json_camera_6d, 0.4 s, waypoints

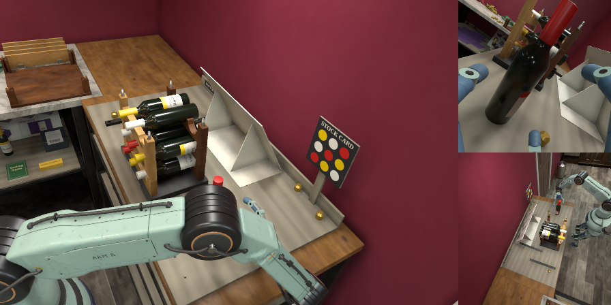R 20 191 908, -64 -52 57, 77 -39 51, 121, tips 0 -68 146, 59 35 146, -59 34 147. Base. Camera 868, 11 -75 -65
{"arm": {"position": [0.020, 0.191, 0.908], "rotation": [0.045, -0.760, -0.648, 0.769, -0.388, 0.508], "gripper": 0.121, "thumb": [0.000, -0.068, 0.146], "index": [0.059, 0.035, 0.146], "middle": [-0.059, 0.034, 0.147]}, "base": [0.000, 0.000, 0.000]}

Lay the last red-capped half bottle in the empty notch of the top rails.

{"arm": {"position": [0.015, 0.223, 0.930], "rotation": [0.108, -0.755, -0.647, 0.780, -0.338, 0.526], "gripper": 0.121, "thumb": [0.000, -0.069, 0.146], "index": [0.059, 0.034, 0.146], "middle": [-0.060, 0.035, 0.146]}, "base": [0.000, 0.000, 0.000]}
